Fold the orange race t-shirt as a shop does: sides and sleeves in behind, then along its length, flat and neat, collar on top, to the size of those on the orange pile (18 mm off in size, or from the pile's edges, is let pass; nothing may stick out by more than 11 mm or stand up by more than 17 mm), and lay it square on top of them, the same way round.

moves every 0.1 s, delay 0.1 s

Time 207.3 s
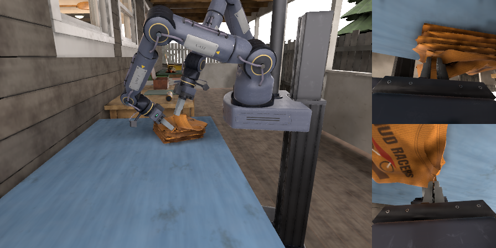C517 R487561490463592488541504409002e542438514 L482577493565569531457500591012e480477438

R503499502499500502500 L506499503
R502500502 L505499504
L505500503
L505500502
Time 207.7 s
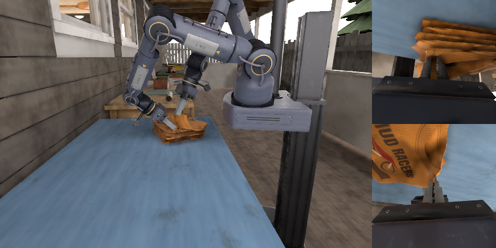C517 R488561490461591487541504409002e544438513 L484577494565569531457500591012e480477438

L504500501
hold
hold
L501499501
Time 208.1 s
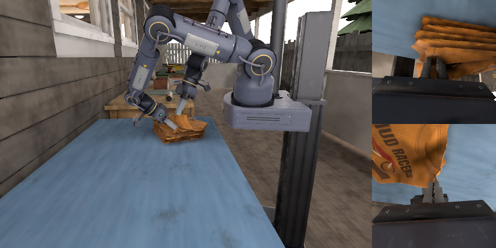C517 R488561490461591487541504409002e544438513 L485577494565569531457500590012e480477438

hold
R502499501 L501498501
R502498501 L501497501
R502498501 L501496501
R502498502 L501496501
R502498502 L502496500
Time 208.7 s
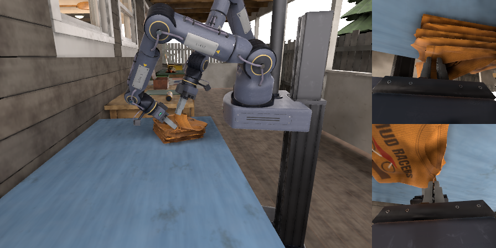C517 R488560491461591487541504409002e544437514 L485576495565569531457500590012e480476438

R502497502 L502496500
L502497501
R503498501 L501497501
L502497501
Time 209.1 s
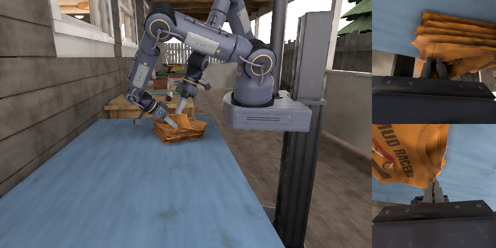C517 R489560491461591487541504409002e545437514 L485575495565569531457500591012e480475438

L502496501
hold
hold
hold
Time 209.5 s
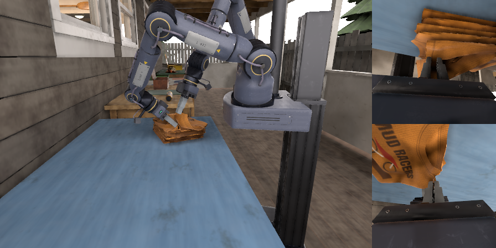C517 R489560491461591487541504409002e545437514 L485574495565569531457500591012e481474437

hold
L499498500
L497496499
L496495498
L495495497
L494495497
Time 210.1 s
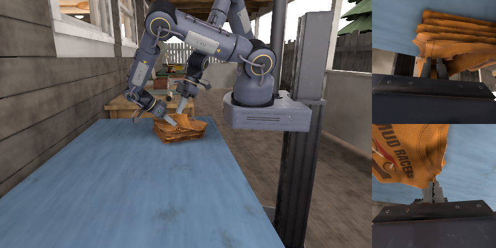C517 R489560491461591487541504409002e545437514 L483572494565569531457500590012e481474437

L493495497
L492495496
L491496496
L490498495
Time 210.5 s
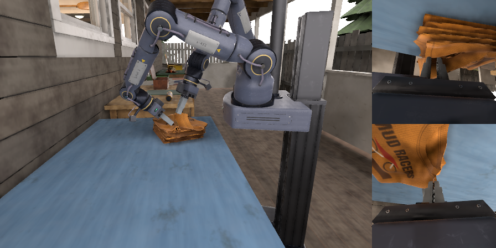C517 R489560491461591487541504409002e545437514 L480571492565569531457500591012e481474436

L490499495
L491500495
L492500496
L495499498
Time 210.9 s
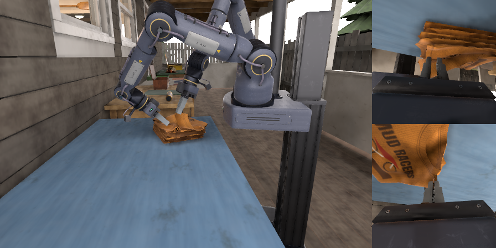C517 R489560491461591487541504409002e545437514 L475571490565569531457500591012e481475436

L498499499
hold
hold
L510500506
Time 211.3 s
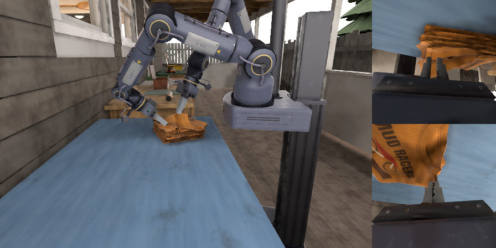C517 R489560491461591487541504409002e545437514 L475571489565569531457500591012e481476436

L519500510
R501499501 L522500511
L519500510
L515501508
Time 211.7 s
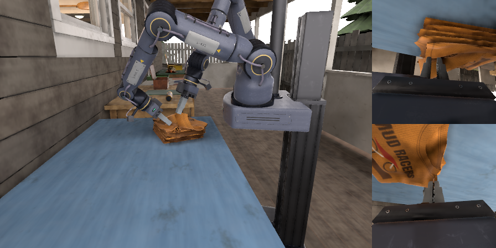C517 R489560491461591487541504409002e545437514 L481571492565569531457500591012e481473436

L512501506
L509502504
L507503504
L504504503
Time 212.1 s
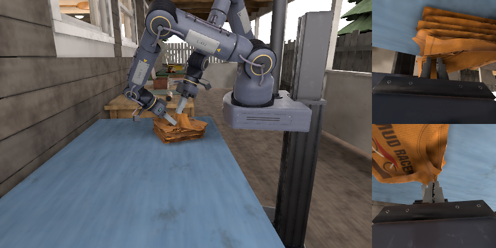C517 R489560491461591487541504409002e545437514 L485572495565569531457500591012e481473437

L503505502
L502506501
L501506500
L501505500
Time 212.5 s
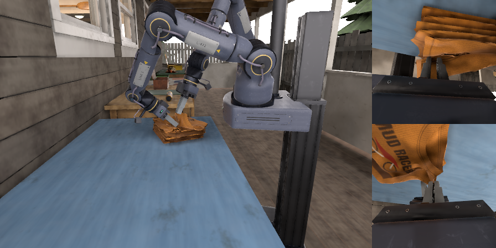C517 R489560491461591487541504409002e545437514 L486574495565569531458500591012e481475437

L501505500
L500504501
L500503500
L500502500
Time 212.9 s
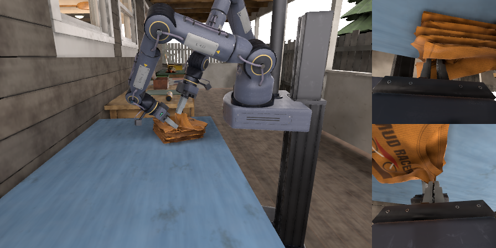C517 R489560491461591487541504409002e545437514 L486577495565569531457500591012e480476437

L500502500
hold
hold
hold
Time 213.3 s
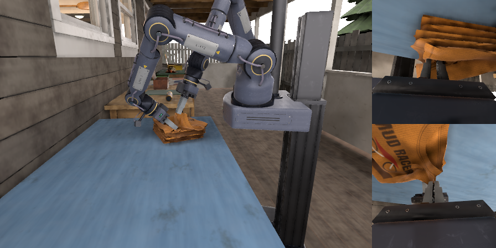C517 R489560491461591487541504409002e545437514 L486577495565569531457500591012e480477437

L501497501
L501494501
L501493501
L501493500
L500493500
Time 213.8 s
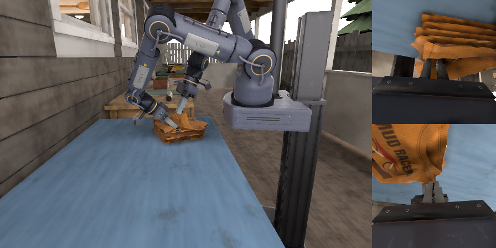C517 R489560491461591487541504409002e545437514 L485575495565569531457500591012e480475437

L499492500
L497492499
L495493497
L490494495
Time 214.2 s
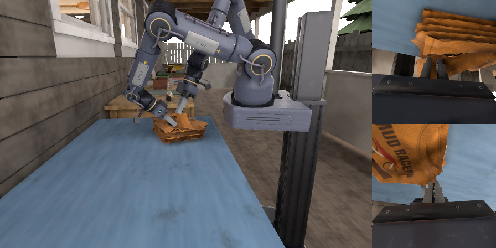C517 R489560491461591487541504409002e545437514 L484573494565569531457500591012e481474437

L486494493
L482495491
L480496490
L480498490
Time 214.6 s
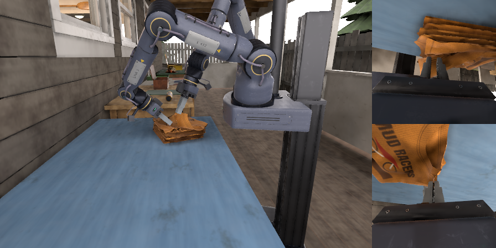C517 R489560491461591487541504409002e545437514 L478571491565569531458500591012e481475436

L481499491
L481501491
L481502491
L482504491
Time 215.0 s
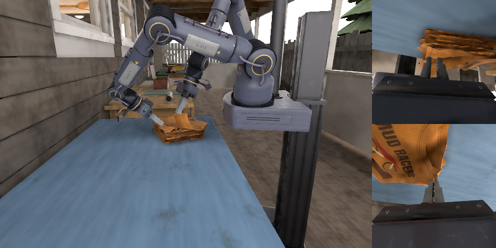C517 R489560491461591487541504409002e545437514 L469571487565569531458500591012e479479436

L483504492
L489503494
hold
hold
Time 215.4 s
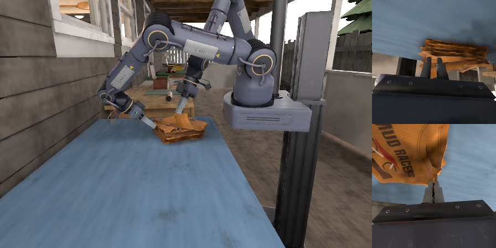C517 R489560491461591487541504409002e545437514 L463572484565569531457500591012e478483436

hold
R499501499501500499500
R496502496502500497500
R494503495502500495500
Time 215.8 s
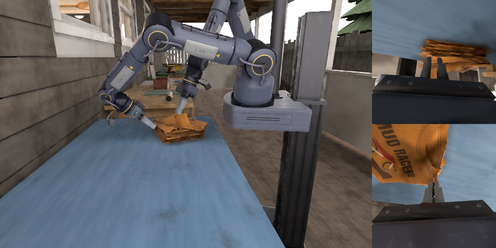C517 R488560490464593489541505409002e543437515 L463572484565569531457500591012e478483436

R495504495502500495500
R495505496502500495500
R496505495502500495500
R495505495503500495500
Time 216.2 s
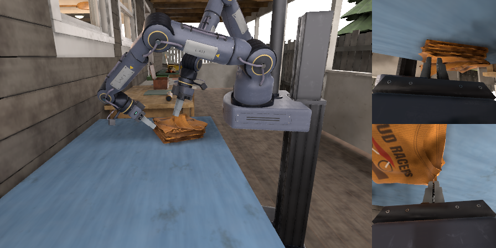C517 R485562488470595491541505409002e536440518 L463572484565569531457500591012e478482436

R495506495503500494500
R496508495504500494500
R496509495504500494500
R497509495504500494500
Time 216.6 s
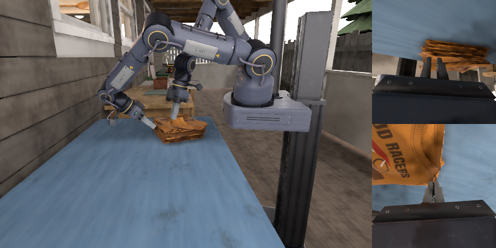C517 R483566486478598497542506409002e530445518 L463572484565569531457500591012e478482436

R497509496503501495500
R497509497503501495500
R498509497503500496500
R498509498504500496500
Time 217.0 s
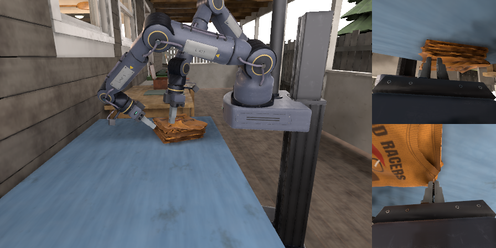C517 R481570484487599502542508409002e525450517 L463572484565569531457500591012e478482436

R499509498504500496500
R499508498503500496500
R500508499503500497500
R500505500
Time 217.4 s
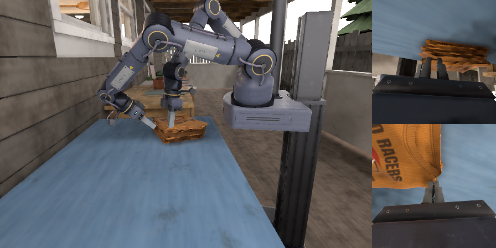C517 R481573483492599507542510410002e522455515 L463572484565569531457500591012e478482436

hold
R501499501500500500500
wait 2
R501501500500500500514
R501502500500500499518
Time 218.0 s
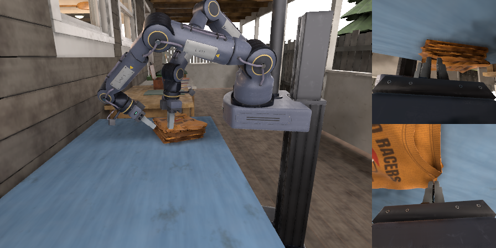C517 R480574483492599507542510410002e522456514 L463572484565569531457500591012e478482436

R502503499
R503502497500500500513
R504501495
R505500493500500500504
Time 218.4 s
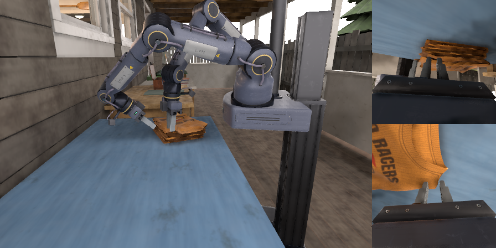C517 R481575481493599508542510410030e522457513 L463572484565569531457500591012e478482436

R505500491
R506499490
R506497492
R505494493500500500505
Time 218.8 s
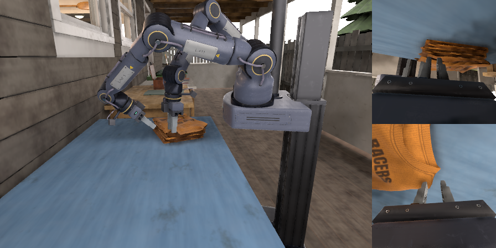C517 R483575477493599508542510410034e523458511 L463572484565569531457500591012e478482436

R503490496499500499500e499497505
R502487499498500499504e497494511
R501485503497500498500
R501484505497500497504
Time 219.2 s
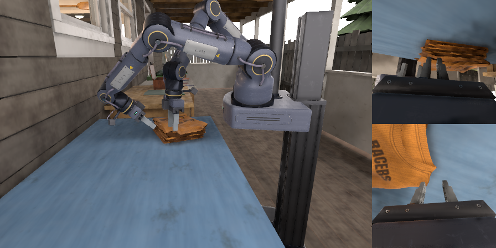C517 R483570477495600505542506410043e523455514 L463572484565569531457500591012e478482436

R502484507497500497500
R502485509497500497500
R501486510497500498500
R500488510498500498500
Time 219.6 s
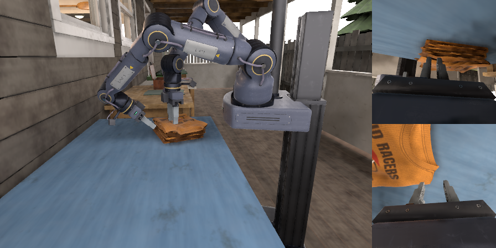C517 R484565480499600501542502409042e522451522 L463572484565569531457500591012e478482436

R501493506
R501497503499500499503
hold
R501499501500500500500
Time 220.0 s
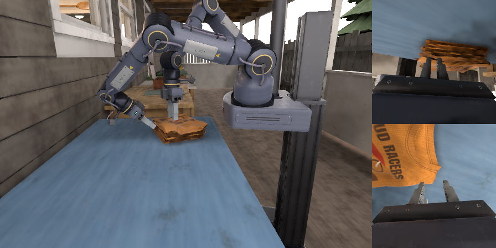C517 R484563481500600499542499409045e522450524 L463572484565569531457500591012e478482436

hold
hold
hold
R503498506 L500496501498500503503
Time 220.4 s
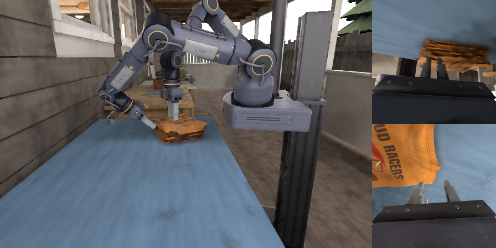C517 R484563481500600500542500409045e522450524 L463572484565569531457500591012e478482436

R506496512 L498493501497500506506
R508494518 L498489501496500508500
R509493522500500500497 L498487502495500510509
R510492526500500500497 L498486503494500511500
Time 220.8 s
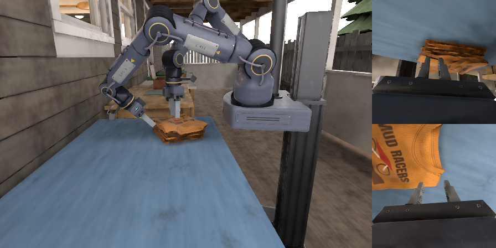C517 R487561489500600500543500410043e524446528 L462568484556579526457500591021e481475437

R511492529 L499485505494500512504
R511492532 L502484507494500513500e514467510
R510493535 L504483510493500514504e516465512
R509494537 L506484512493500514500e517467512
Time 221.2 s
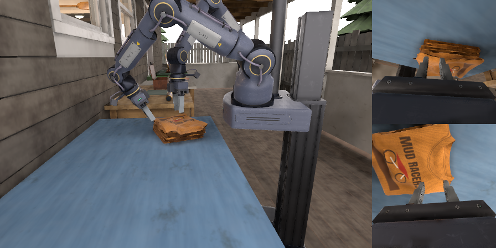C517 R491558500500600500542500409042e527440537 L462563487542588520457500591029e487461440

R509494539 L507484513493500515504
R509495540 L510486513493500514500
R508495542 L512488515493500514503
R506496542 L513491516493500514500
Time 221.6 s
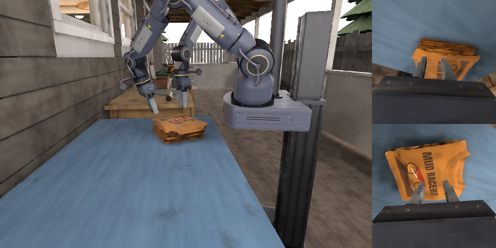C517 R494556516500600500542500409042e531436548 L465557492523597511457500590036e495448445

R505497540 L514493515493500513500
R504498537 L514494513494500511500
R504498534500500500497 L514496512495500510504
R503499528 L512499510496500509500
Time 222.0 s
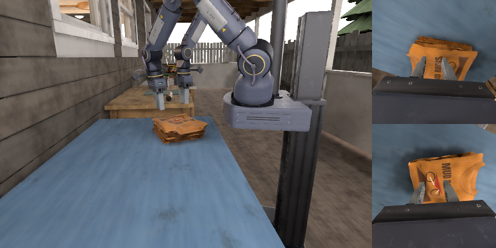C517 R496555532500600499542500409042e534433558 L471555498507600503457500590040e502441453

R503499523 L511500508496500507500
R502500513 L507499504498500504500
R501499505 L503499501
hold
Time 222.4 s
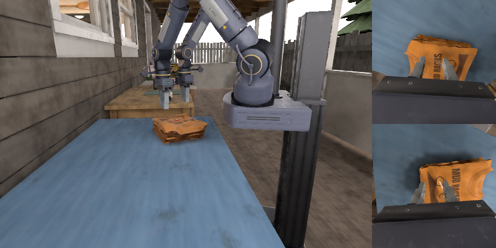C517 R497555538500600499542499409039e536433562 L474555500500600500457500590040e505438457

hold
R501500500
R501500500
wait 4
R501499499
hold
hold
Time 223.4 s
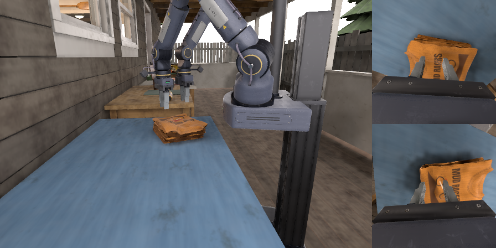C517 R497555538500600500542500409039e536433562 L474555500500600500457500590040e505438457

hold
L503512501500500500492
L505524503500500500485
R500500500 L506530504
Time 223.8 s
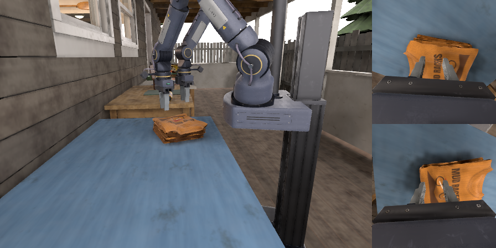C517 R497555538500600500542500409039e536433562 L475562500500600500457500590040e503440460

L505527504500500501482
L504523503
L503518503
L502515502500500500500
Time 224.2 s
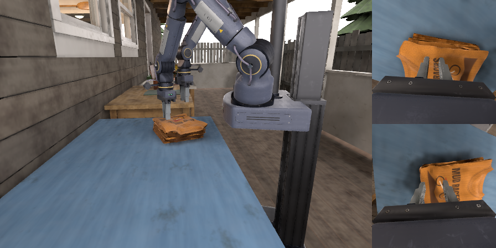C517 R496555538500600500542500409039e536433562 L476570502500600500457500591022e498445466

L502513501
L502512501
L502510500
L501509500
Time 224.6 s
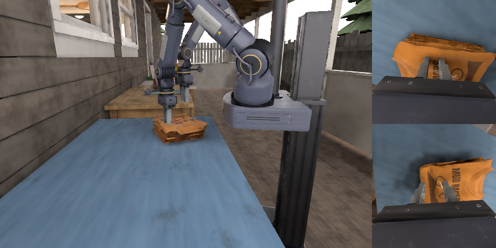C517 R496555538500600500542500409039e536433562 L476575502500600500458500591022e496449469

L501507500
L502505500
L501503500
L501502500
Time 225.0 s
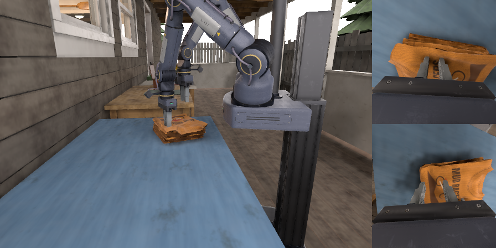C517 R496555538500600500542500409039e536433562 L476578502500600500458500591022e495450470

hold
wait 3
R502499497500500500505 L501493500
R502498495500500500512 L501487500
R503496492 L501483500
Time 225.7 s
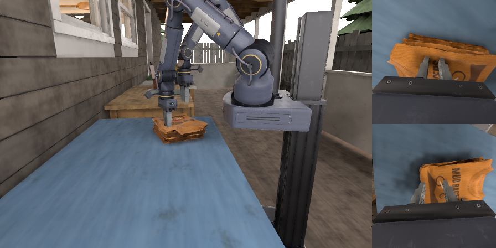C517 R497555537500600500543500410039e536433561 L476576502500600500457500591022e496449469

R503496491500500500521 L501484500500500500511
R504495489 L500482500
R504495489500500500509 L499482499500500500525
R504495488 L497480498
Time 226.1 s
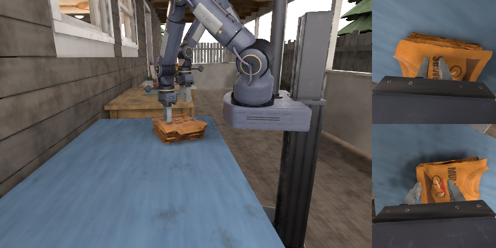C517 R497554533500600500543500410067e537432559 L476570502500600500457499590033e499445465

R504495487500500501510 L496479498500500500521
R504494487 L495478498
R504494487500500500509 L493478499500500500515
R503495488 L492478499
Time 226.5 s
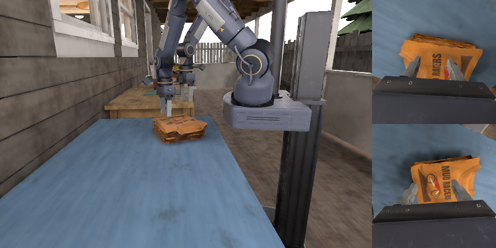C517 R499552528500600500542500409087e538431557 L474561502500600500457499591068e502441460

R503495488500500500507 L492479499500500500514
R504496489 L491481498
R504496490500500500504 L490483498500500500511e505496496
R503497493 L491485498
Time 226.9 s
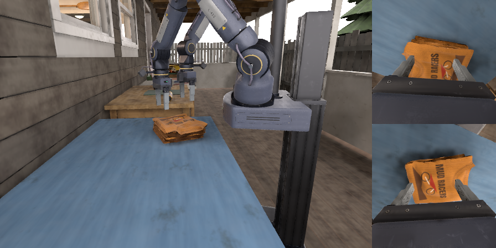C517 R500550523500600500543500409100e539431554 L470553501500600500457499590096e504439457

R502497494 L492487499
L495492499
hold
hold
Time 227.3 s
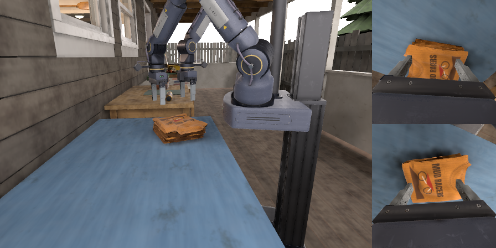C517 R500549521500600500542500409100e539430554 L467549501500600500457499590100e505438456

hold
R501493501 L501493499
R501485502 L502486498
R501478503 L502479498
R502475504 L503476498
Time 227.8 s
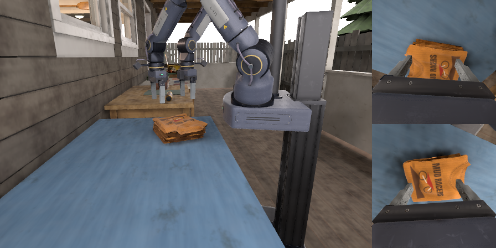C517 R500545522500600500542500409100e542429556 L467545500500600500457499590100e508436454

R501474504 L503474497
R501475504 L503474497
R501478504 L502476497
R501483503 L502482498
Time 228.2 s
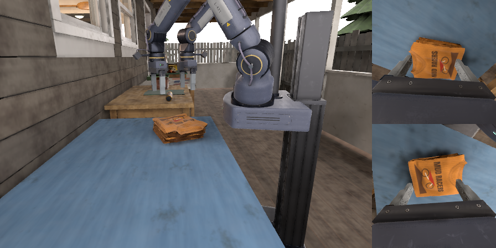C517 R500535523500600500542500409100e549426560 L468535499500600501457499590100e513433450

R501489502 L501490499
L501496499
hold
hold
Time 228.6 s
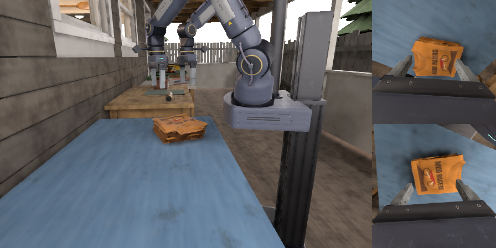C517 R500531524500600500542500409100e551425561 L468531498500600500457499590100e514432449

hold
hold
hold
hold
